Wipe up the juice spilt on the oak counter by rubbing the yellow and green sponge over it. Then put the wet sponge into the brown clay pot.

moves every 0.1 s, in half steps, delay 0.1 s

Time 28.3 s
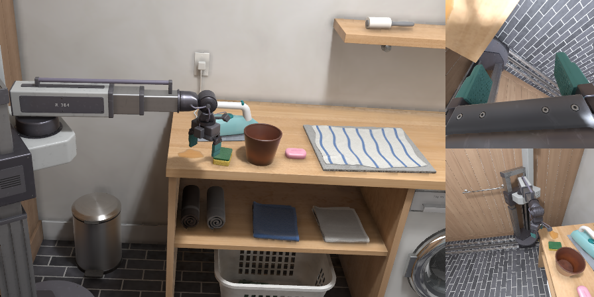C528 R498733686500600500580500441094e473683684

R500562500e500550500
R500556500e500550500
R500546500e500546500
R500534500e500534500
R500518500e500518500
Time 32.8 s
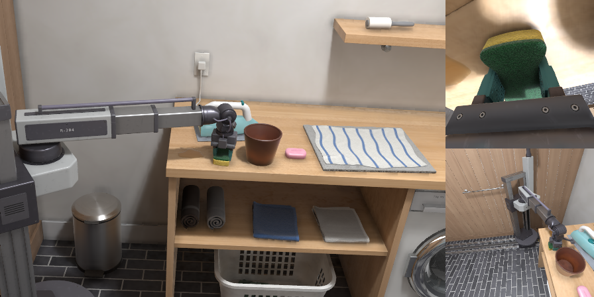C528 R517757718500600500599500484048e493708711

hold
hold
R480502502
R458502506
R432500510
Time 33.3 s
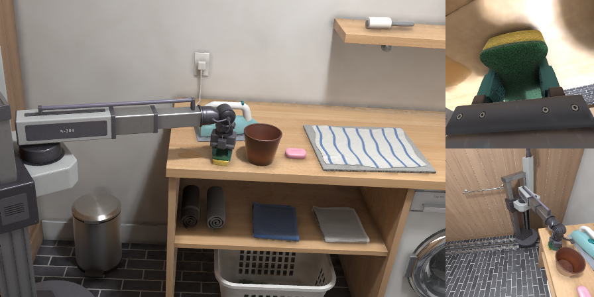C528 R515758719500600500599500484048e492709711

R416500513
R409500515
R407500515
R407500515
R407500515
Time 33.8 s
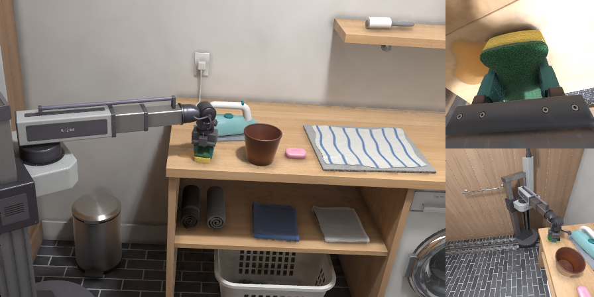C528 R496758722501600500599499484048e474709713

R407500515
R409500515
R421500513
R438500510
R478500504
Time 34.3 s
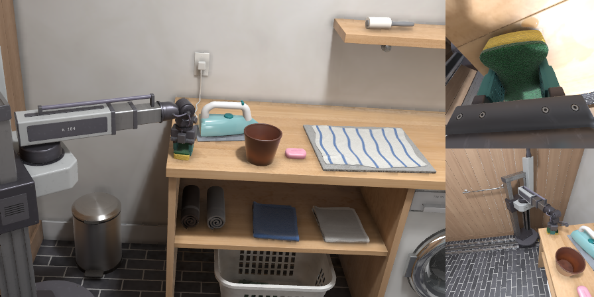C528 R476758725501600500599499484048e454709715

R518500497
R550500493
R571500489
R579500489
R579500487
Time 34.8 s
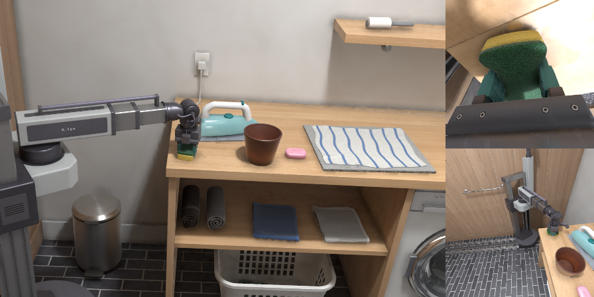C528 R483758724500600500599500484048e459709714

R570500491
R553500492
R516500501
R482500511
R451500522
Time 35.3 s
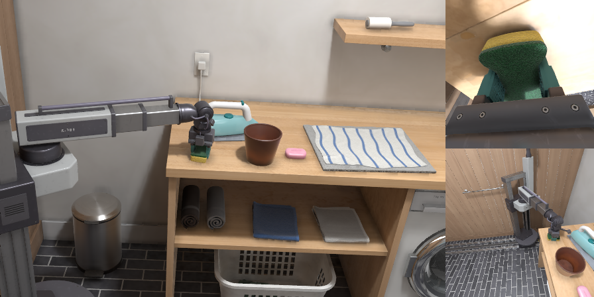C528 R494758723500600500599500484048e472709713

R432500529
R423500532
R425500531
R435500528
R449500522
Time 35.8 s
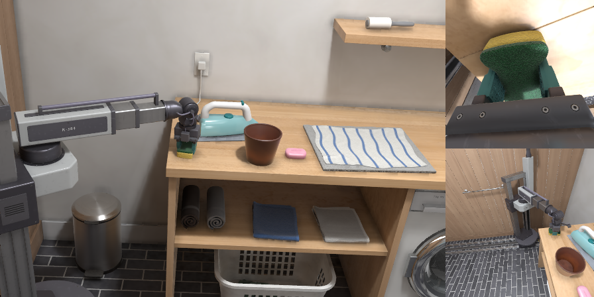C528 R479758729501600500599499484048e458709718

R484500512
R521500500
R554500494
R573500489
R579500487
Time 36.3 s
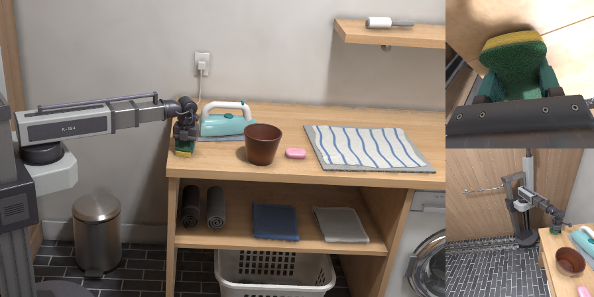C528 R481758730500600500599500484048e457709720

R579500487
R568500490
R555500492
R535500494
hold
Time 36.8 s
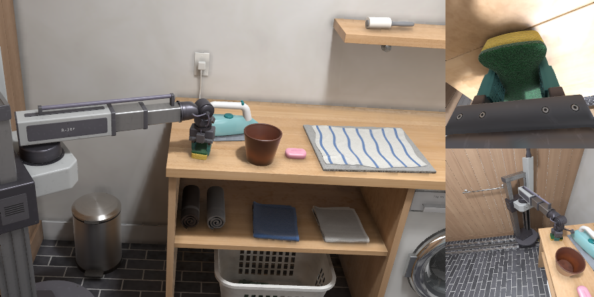C528 R496758728500600501599501484048e472709718

hold
hold
hold
R502494501e499492502
R502482501e499482502
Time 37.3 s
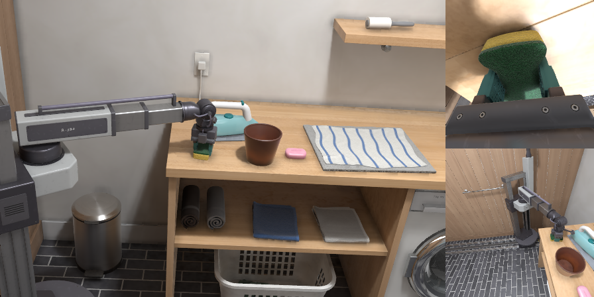C528 R497758728500600500599500484048e474709718

R502466501e499466502
R500452500e500456500
R500442500e500450500
R500436500e500450500
R500436500e500450500
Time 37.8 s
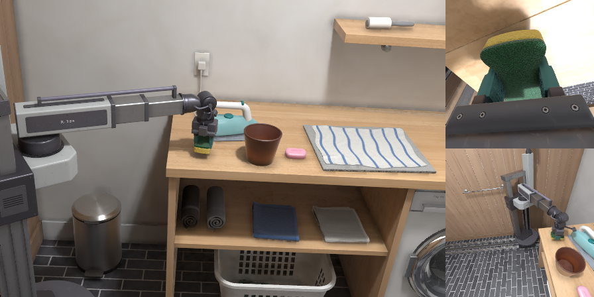C528 R498747728500600500599500484048e474698718

R500438500e500450500
R500438500e500450500
R500438500e500450500
R500438500e500450500
R500436500e500450500
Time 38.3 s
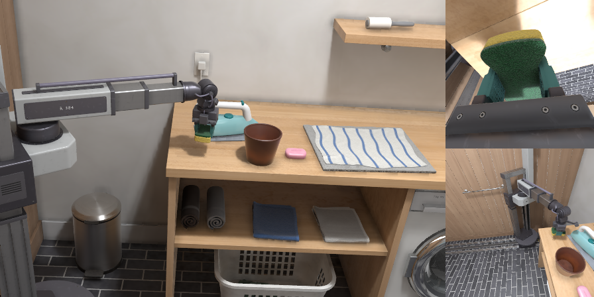C528 R497736728500600500599500484048e474688718

R500438500e500450500
R500438500e500450500
R500436500e500450500
R500440500e500450500
R500448500e500450500
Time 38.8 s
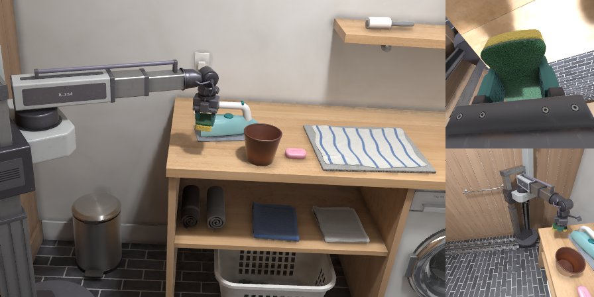C528 R497722728500600500599500484048e474673718

R500462500e500462500
hold
hold
hold
hold
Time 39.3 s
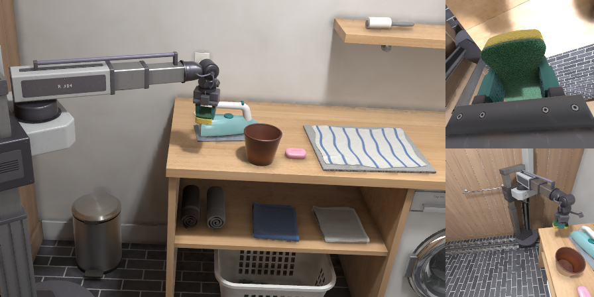C528 R498718728500600500599500484048e474669718

hold
R526500498
R554500494
R586500493
R605500493
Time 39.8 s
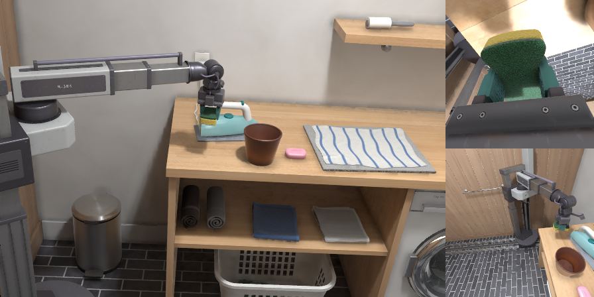C528 R504718727500600500599500484048e479669718

R614500492
R616500490498500499500
R614500490
R614500492
R614500492
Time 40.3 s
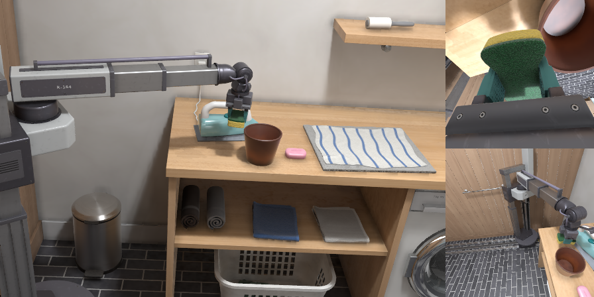C528 R534718725500600500599500484048e510669717

R611500493
R595500492
R569500494
R537500497
hold
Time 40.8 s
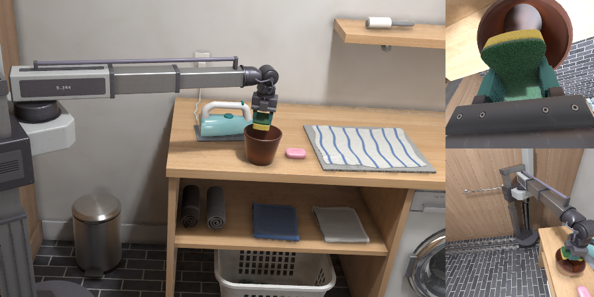C528 R554718723500600500599500484048e529669717

hold
hold
R500504500
R500512500e500512500
R500528500e500528500
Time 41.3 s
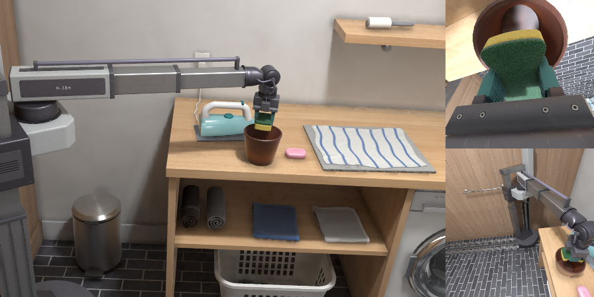C528 R554718723500600500599500484048e530669717

R500544500e500540500
R499556502e500550500
R499564502e500550500
R500562500e500550500
R500564500e500550500
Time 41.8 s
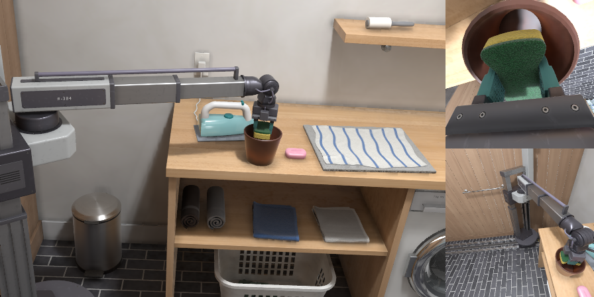C528 R554728723500600500599500484048e530678717

R500564500e500550500
R500564500e500550500
R500562500e500550500
R500562500e500550500
R500562500e500550500
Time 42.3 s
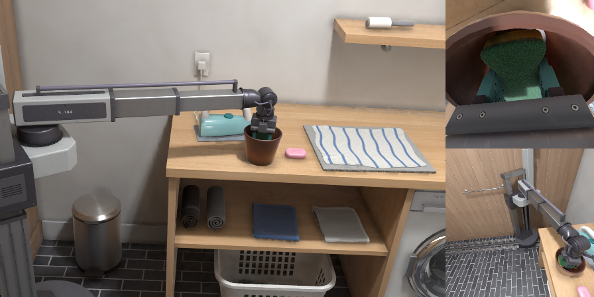C528 R554741723500600500599500484048e530691717

R500558500e500550500
R500546500e500546500
R500530500e500530500
hold
hold
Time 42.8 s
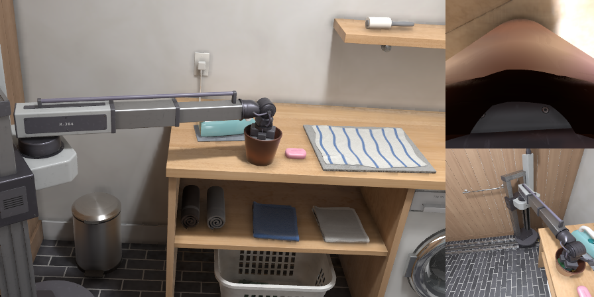C528 R554751723500600500599500484048e530702717

R500498500500500500521
hold
hold
hold
hold
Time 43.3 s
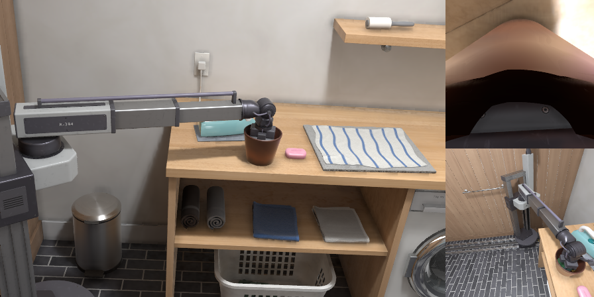C528 R554751723500600500599500484053e530702717

hold
hold
hold
R500498500
R500490500e500490500
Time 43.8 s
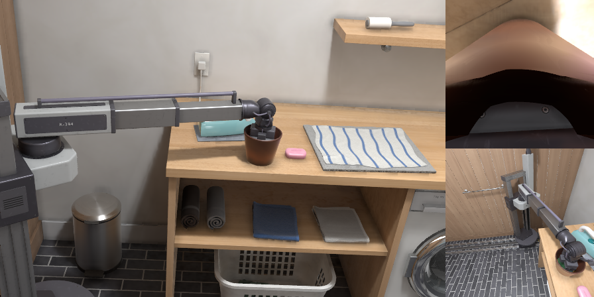C528 R554751723500600500599500484069e530702717

R500476500e500476500
R500460500e500462500
R500446500e500452500
R500436500e500450500
R500436500e500450500
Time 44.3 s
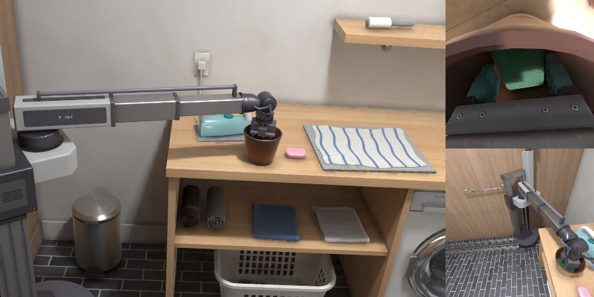C528 R554742723500600500599500484069e530693717

R500436500e500450500
R500438500e500450500
R500438500e500450500
R500436500e500450500
R500440500e500450500
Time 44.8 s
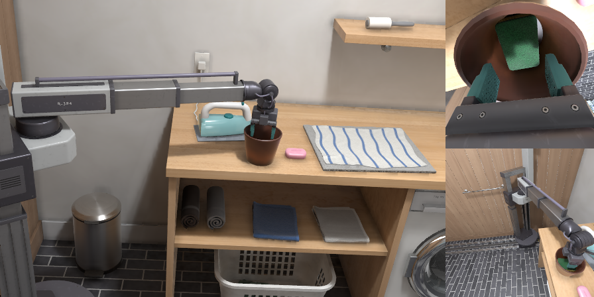C528 R554731723500600500599500484069e530683717

R500448500e500450500
R500464500e500464500
hold
hold
hold
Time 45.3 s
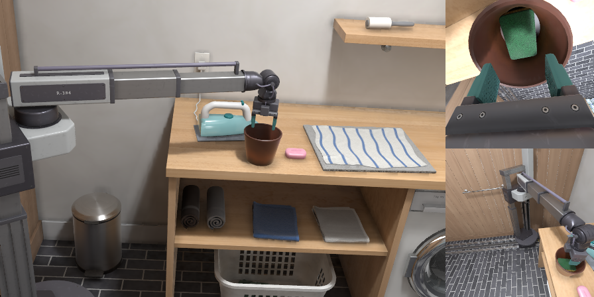C528 R554722723500600500599500484069e530673717

hold
hold
R477500493500500500525
R450500486
R421500479
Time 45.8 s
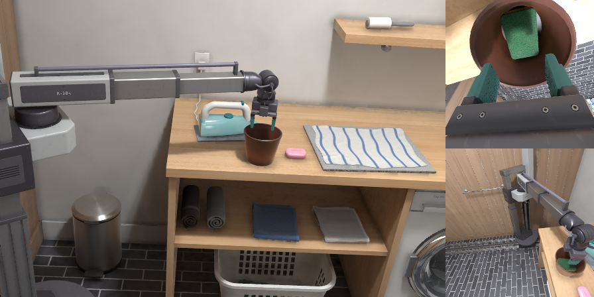C528 R552723722500600500599500484069e529674717

R405500474
R398500472
R398500472
R413500477
R436500482
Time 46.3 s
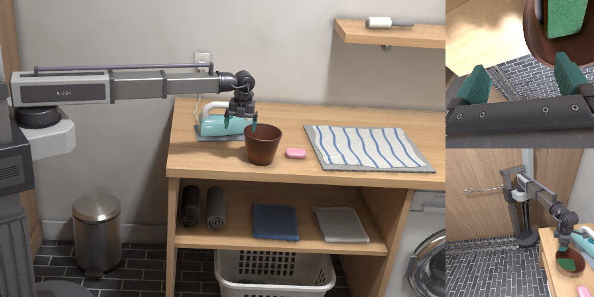C528 R529722716500600500599500484094e507674711

R467500492
R489500496
hold
hold
hold
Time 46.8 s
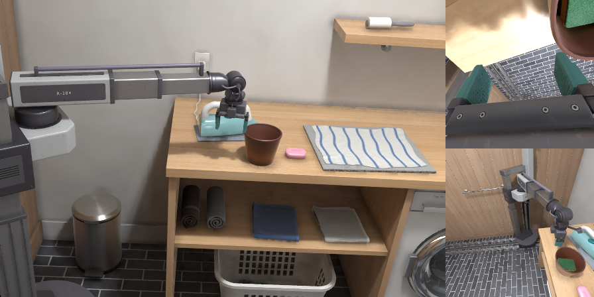C528 R523722715500600500599500484094e499674708

hold
hold
hold
hold
hold
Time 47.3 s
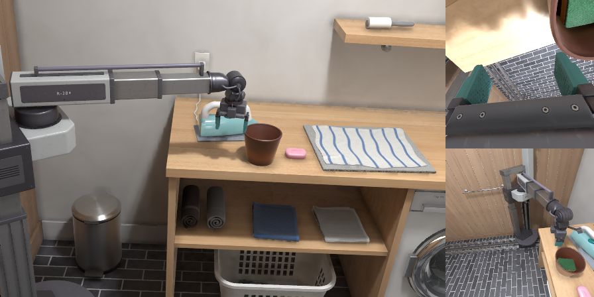C528 R523722715500600500599500484094e499674708

hold
hold
hold
hold
hold
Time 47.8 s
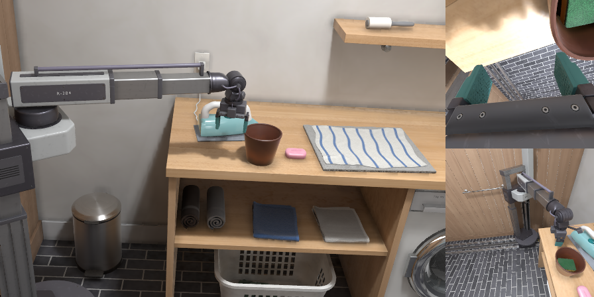C528 R523722715500600500599500484094e499674708

hold
hold
hold
hold
hold
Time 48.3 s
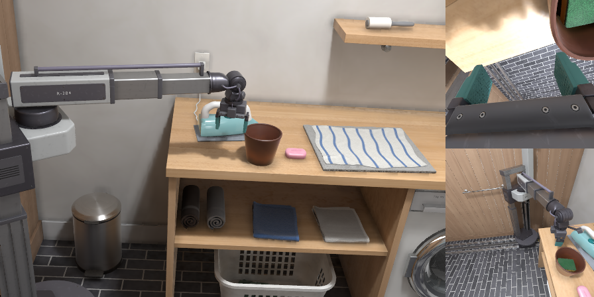C528 R523722715500600500599500484094e499674708

done
